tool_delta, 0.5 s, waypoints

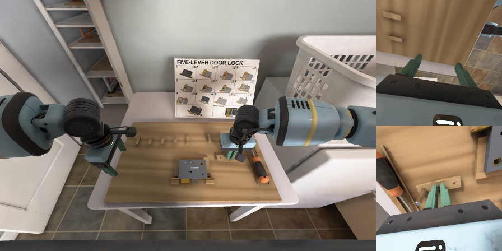R 173 495 277, 0 100 -1, -100 0 -1, 8. L -245 428 222, 0 100 0, 0 0 -100, 83. Base. Head 0 48. Camera 1277, 0 74 67, 100 0 0

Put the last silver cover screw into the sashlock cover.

R501500464500499500492 L500500500500500500500 B500500500 E500500
